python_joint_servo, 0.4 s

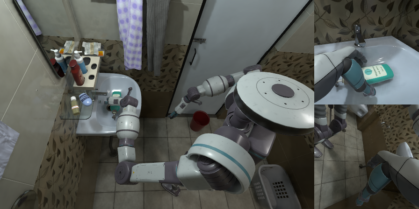R joints 15 70 -50 124 52 -36 -48, 375 -265 766, 33 -15 -93, 2 99 -15, 119, tips 21 -14 152, 30 130 154, 6 130 155. L joints 48 26 -57 93 5 -73 107, 769 39 866, 32 -38 -87, -76 -65 0, 99, tips 21 2 153, 30 -118 155, 6 -118 155. Torso joints 556. Base. Camera 161 502 2008, 26 -48 -84, -78 -61 11
right.servo_j([0.253, 1.214, -0.871, 2.158, 0.908, -0.630, -0.845])
right.gripper.move(0.119)
right.move_thumb(0.021, -0.014, 0.152)
right.move_index(0.030, 0.130, 0.154)
right.move_middle(0.006, 0.130, 0.155)
left.servo_j([0.835, 0.446, -0.992, 1.631, 0.083, -1.266, 1.868])
left.gripper.move(0.099)
left.move_thumb(0.021, 0.002, 0.153)
left.move_index(0.030, -0.118, 0.155)
left.move_middle(0.006, -0.118, 0.155)
torso.move(0.556)
base.move(0.000, 0.000, 0.000)

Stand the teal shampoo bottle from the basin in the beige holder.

right.servo_j([0.253, 1.215, -0.870, 2.160, 0.907, -0.629, -0.844])
left.servo_j([0.837, 0.391, -1.022, 1.514, 0.041, -1.191, 1.896])
